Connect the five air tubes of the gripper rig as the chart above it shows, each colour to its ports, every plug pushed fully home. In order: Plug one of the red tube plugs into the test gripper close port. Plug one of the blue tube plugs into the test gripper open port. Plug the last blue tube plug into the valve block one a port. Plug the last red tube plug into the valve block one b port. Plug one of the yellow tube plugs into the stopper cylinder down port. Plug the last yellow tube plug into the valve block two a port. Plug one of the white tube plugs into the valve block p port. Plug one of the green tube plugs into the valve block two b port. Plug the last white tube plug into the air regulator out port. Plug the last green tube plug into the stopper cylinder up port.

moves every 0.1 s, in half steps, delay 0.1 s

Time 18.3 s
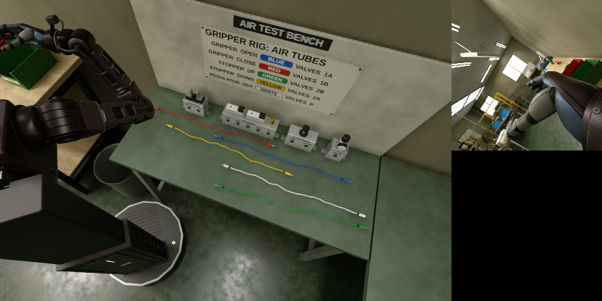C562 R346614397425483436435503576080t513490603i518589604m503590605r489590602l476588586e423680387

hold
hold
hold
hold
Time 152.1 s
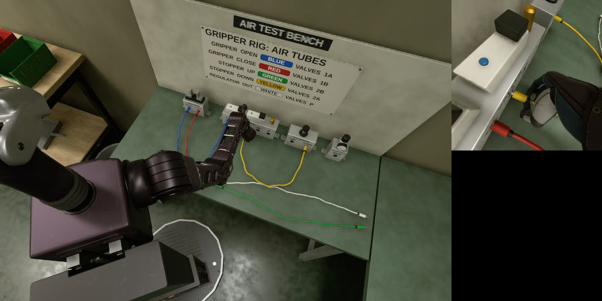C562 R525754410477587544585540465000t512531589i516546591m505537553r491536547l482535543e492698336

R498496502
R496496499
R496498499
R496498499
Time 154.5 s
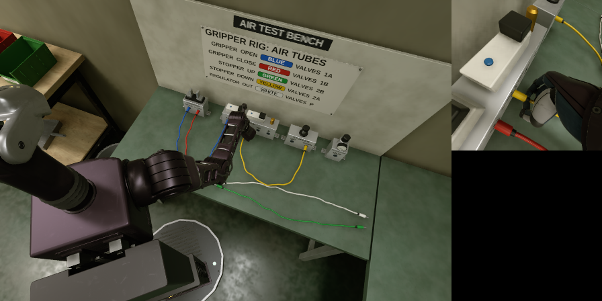C562 R525754411477587544585540466000t513531589i516547591m505537553r491536547l482535543e492698337

R500496510
R498498502
R497498495
R495498493
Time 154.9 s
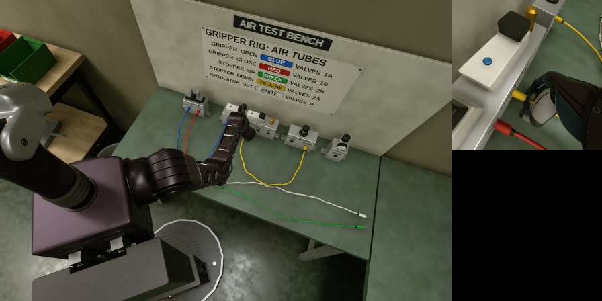C562 R525754410477586545585540466000t513531589i516546591m505537553r491536547l482535543e492698335

R493498493
hold
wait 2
Rt501507496i501491494m500500502r500500501l500500501
Rt500499499i499500498m500499506r500499505l500499503
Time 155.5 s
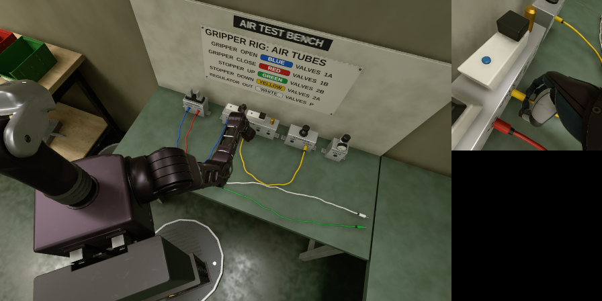C562 R525754410477586544585540466000t514531589i517546592m505537553r491536547l482535543e491699334

Rt500494501i499507500m500500507r501497506l501498506
Rt500493501i499508500m500499504r500499506l501499504
Ri499507500m500500502
Ri499503500m500500503r500501503l500500501
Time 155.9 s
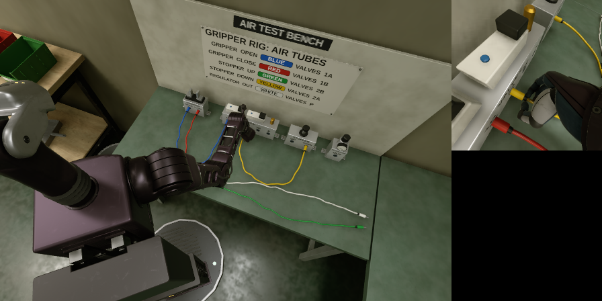C562 R525754409476587544585540467005t515527590i515552591m505537559r492533553l482533548e491699333

Rt500500501r500500502l500500501
R500496498t500501500l500500501
R502478488i500499500l500500501
R506458479502500498500e498508479
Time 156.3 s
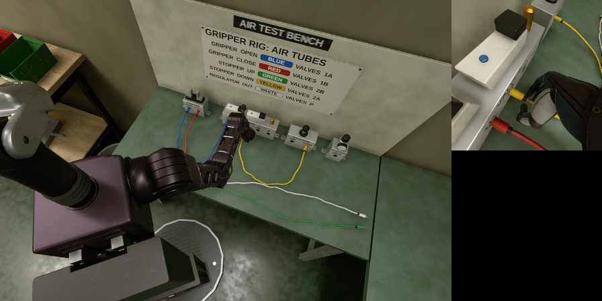C562 R525754409476587544585540466009t515524591i514555591m505537562r492534556l482533549e491699333

R503456474e432518503
R496464469l501500501e377516535
R487476463498502502500e375504543
R487476463e405492539
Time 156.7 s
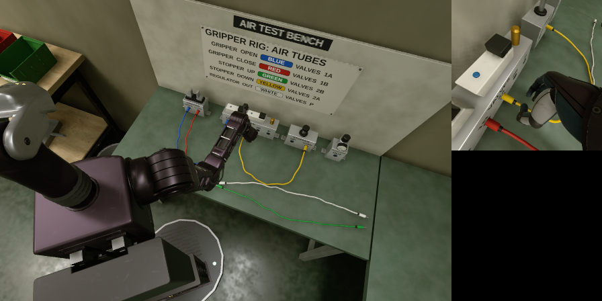C562 R526745404476586546585541467008t515525590i515554591m505537562r491534556l482533549e479702334

R486470455e410484535
R481462439e403474538
R481470449e429476529
R489486475e469488514
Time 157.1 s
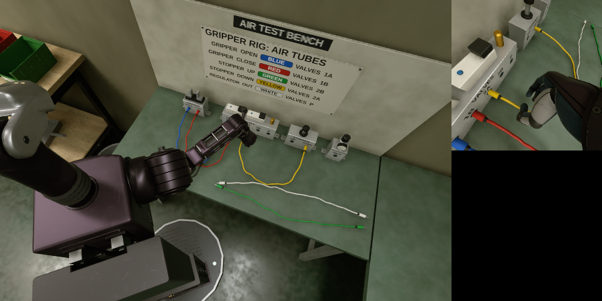C562 R523739394476586546585541466008t515525590i515554591m505537562r491534556l482533550e458699341

hold
hold
hold
hold
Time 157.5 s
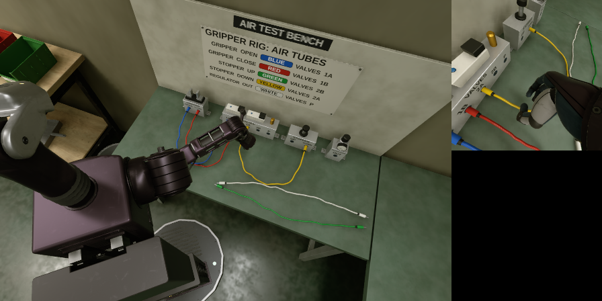C562 R522737391477586545585541466008t515525590i515554591m505537562r491534556l482533550e454698343

hold
R500498498500496498500
R509500498501490494500
R517500495504480489500e520516471
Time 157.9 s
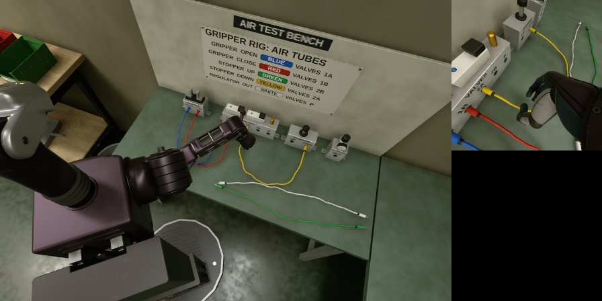C562 R522737391477586545585540467008t515525590i515554591m505537562r491534556l482533550e454698343

R522498492505470485500e529524455
R527496489506462479500e538530442
R527496487507452477500e546530432
R525496485505442473500e555528419
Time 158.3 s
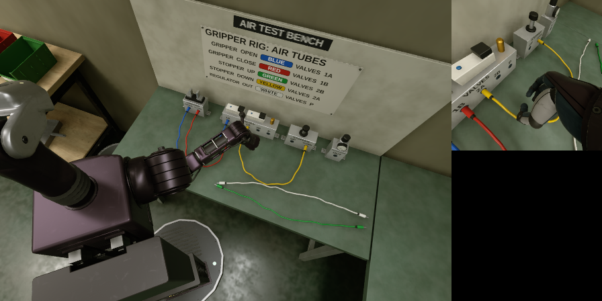C562 R527737390477588543594531486008t515525590i515554591m505537562r491534556l482533550e460702334

R518494483506436471500e561524406
R504494478504428470500e565518397
R491496472503424472500e568506389
R476500465503420474500e572494384
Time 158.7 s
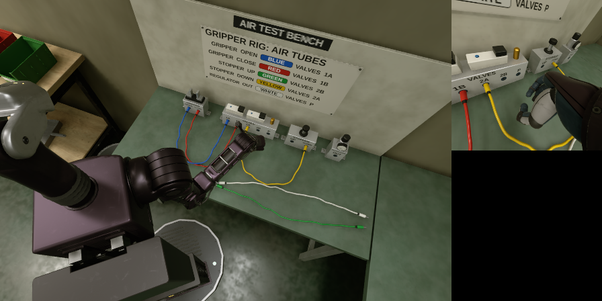C562 R531736386478591534594511532008t515525590i515554591m505537562r491534556l482533550e472708315

R463504458502420478500e574482384
R455508450499424484500e573468388
R446510441498426489500e572456394
R442512432499432496500e566448401
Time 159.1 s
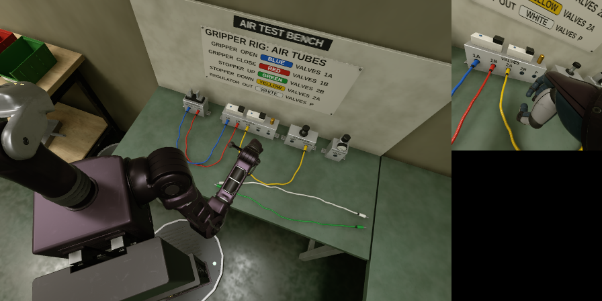C562 R524737377478595521562497578008t515525590i515554591m505537562r491534556l482533550e487704291

R443512428500440502500e560444412
R447508427499448504500e553440425
R451506429497456506500e547442438
R457504437497466507500e540446451
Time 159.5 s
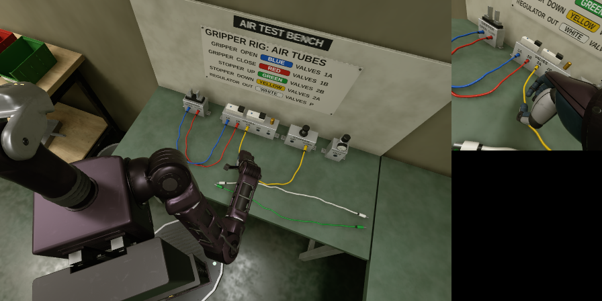C562 R513740361472596509522497598008t515525590i515554591m505537562r491534556l482533550e499693272

R467502449496476509500e532454463
R477500461498482508500e523466476
R485500475499490504500e515478485
R490500488500496502500e507488493
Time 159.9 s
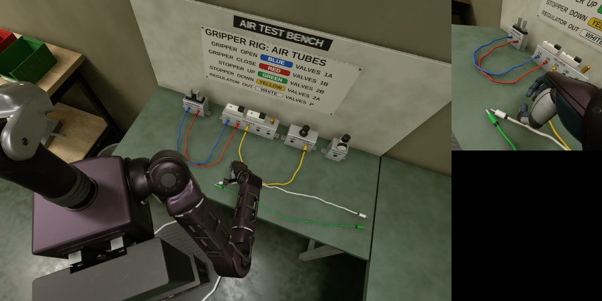C562 R506740350467594501503500600008t515525590i515554591m505537562r491534556l482533550e505683264

Re504496501
hold
hold
hold
R498498502
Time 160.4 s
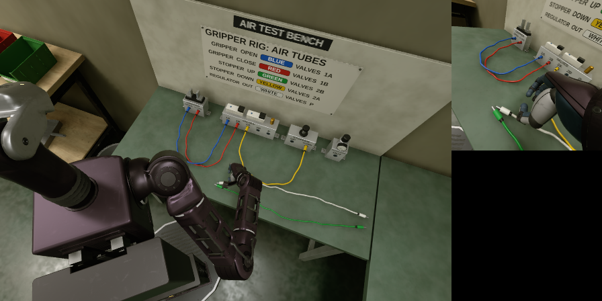C562 R505740348466594501501500600008t515525590i515554591m505537562r491534556l482533550e506682263

R498502502
R497516504498498500500
R497528506
R497526504
R498516502
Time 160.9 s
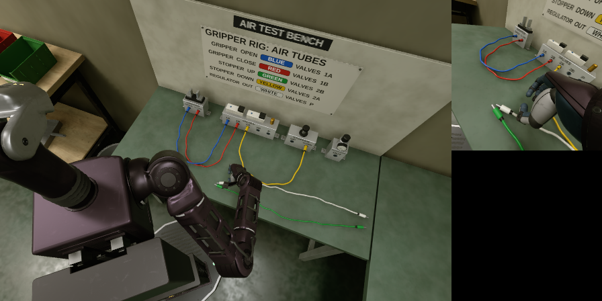C562 R505744348466594500500500600008t515525590i515554591m505537562r491534556l482533550e506683264

hold
R498502500
hold
R498500502
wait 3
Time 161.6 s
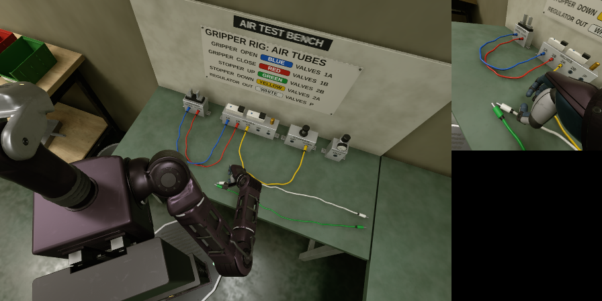C562 R505746348466594500500500600008t515525590i515554591m505537562r491534556l482533550e506684265

hold
R498500502
R497500504
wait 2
R496504501
R486524497
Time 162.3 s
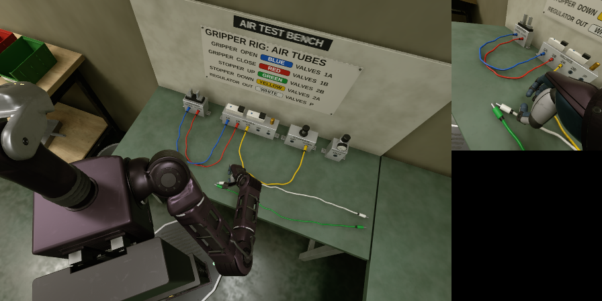C562 R505746349466594500500500600008t515525590i515554591m505537562r491534556l482533550e506684265

R476548495
R478560498502500500500
R488562500
R496550501
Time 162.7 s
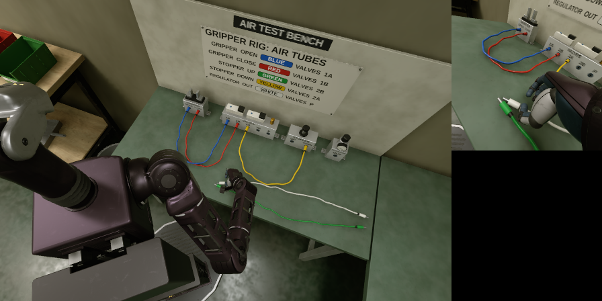C562 R501756348465594500500500600008t515525590i515554591m505537562r491534556l482533550e503687266

R498536502
R500518502
hold
Rt499500500
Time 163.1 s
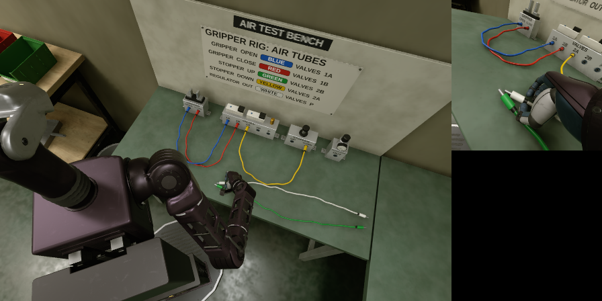C562 R502762348465594500500500600008t516525590i515554591m505537562r491534556l482533550e501690269

hold
R496504499t498499500
hold
R496504499t498504500i500495500
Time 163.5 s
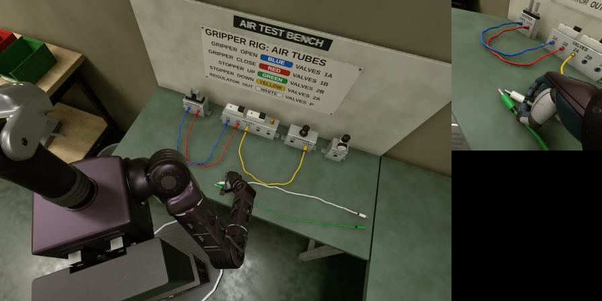C562 R502762348466594500500500600008t516525590i515554591m505537562r491534556l482533550e501690270

Rt499504500
Ri501495500
Ri501495500
Rt499503500i501495500
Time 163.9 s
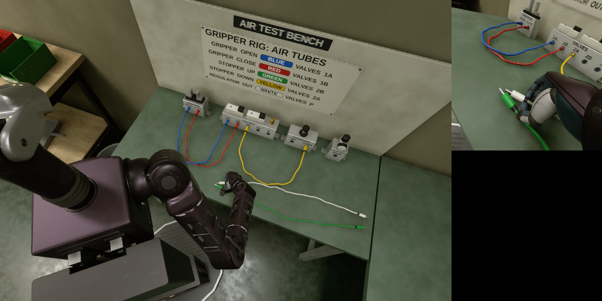C562 R502762348466594500500500600004t516526590i515549592m505537562r491534556l482533550e501690269

Rt499503500i500495500
Rt499504500i500495500
Rt499502499i500498499
Rt499507497i501494496m500500498r500500498l500500498
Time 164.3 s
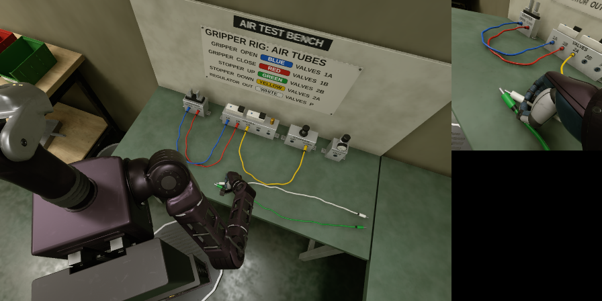C562 R502762348466594500500500600001t516527591i516545592m505537562r491534556l482533550e501690269

Rt500511495i502491494m500500497
R496500501r500500497
R496484501500502502500m500500497l501500498
R497468504499506504500r500500498
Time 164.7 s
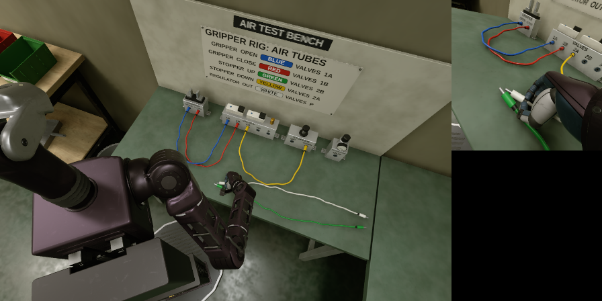C562 R502762348465594500500500600000t516528590i516544591m506537559r492534553l482533548e501690269

R501456504498516510500t500509497i502493496m500500497r500500498l500500498e512482482
R505452505497526516500t499506498i501495498r500500498l500500498e514480482
R512458511496532520500m500500497r500500498
R517468516494534519500t500507497r500500498l500500498
